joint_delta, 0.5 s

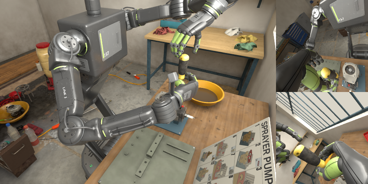R joints 44 38 -39 94 125 -54 26, 462 -36 1106, -53 85 -6, 85 52 -6, 19, tips 15 28 124, 23 61 125, 6 63 126, -10 43 56, -22 42 51. L joints 105 4 -75 50 131 -107 -77, 457 -29 1208, -1 0 -100, 75 66 -1, 58, tips 15 -10 125, 21 -83 125, 4 -84 125, -13 -84 122, -28 -86 109. Torso joints 453. Base. Camera 604 -639 1476, -40 70 -60, 87 48 -2

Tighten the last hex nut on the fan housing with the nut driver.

R507507505506503496513486t502527490i498487495m499486494r500500500l500500500 L544462521413500445494501t500501500i500500500m500500500r500500499l500500500 B500500500
